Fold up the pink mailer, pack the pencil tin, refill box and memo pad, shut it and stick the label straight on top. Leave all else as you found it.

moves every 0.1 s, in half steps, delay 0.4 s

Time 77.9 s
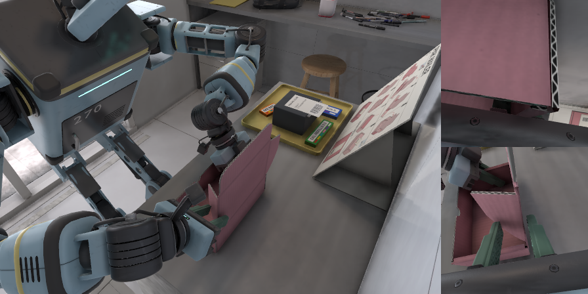C542 R496621336549560563579500439027e395601311 L518647378550579464562497579009e523589467

hold
hold
hold
hold
R506502501500502500490
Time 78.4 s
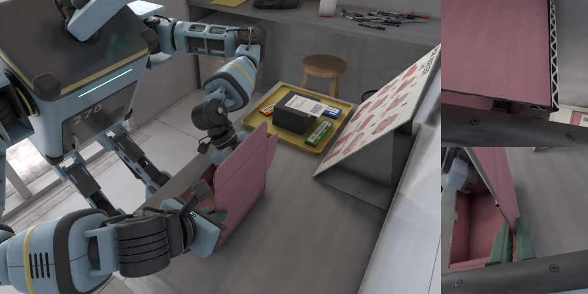C542 R498621337549560563579500439006e396601312 L518647378550579464562497578009e523589467

hold
hold
L503514500
hold
R503502500500504500517
R502502499
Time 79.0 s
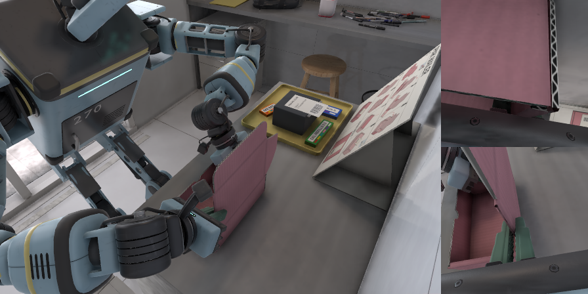C542 R498621337548560564580500440005e396601312 L518647378550579464562497578009e523589467

R499502496500504500532
R493502491
R486502485500504500525
R476500473500510500500
R467500457500516500493
R457502455500512500500
R451502467500504500492e446496486
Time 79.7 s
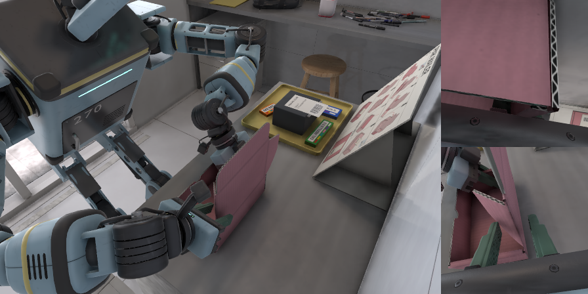C542 R496621336549560563579500439045e394602311 L518647378550579464562497578009e523589467

R442502504e439494487
R436506542500498503493
R439516565495496506500
R450526572491494507491
R457532574487490510500
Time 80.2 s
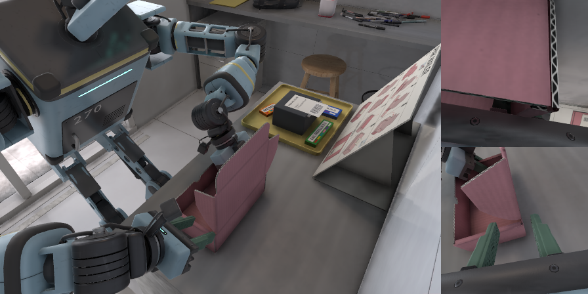C542 R487621328554560559574500432044e382601308 L518647378550579464562497578009e523589467

R462536575489490511500
R482538565492492509500
R501542550
R516542540498498501500
R521538530500498500472e526510505
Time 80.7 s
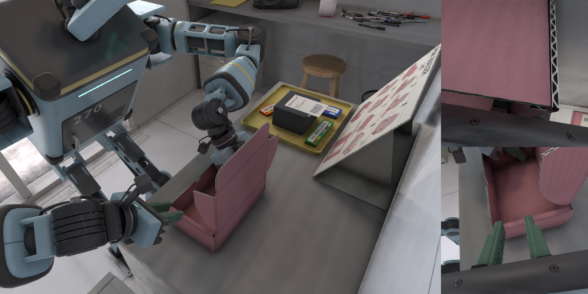C542 R471627346547568557577499436028e369601306 L518647378550579464562497578009e523589467

R516524518e520504502
Re506502501
hold
hold
hold
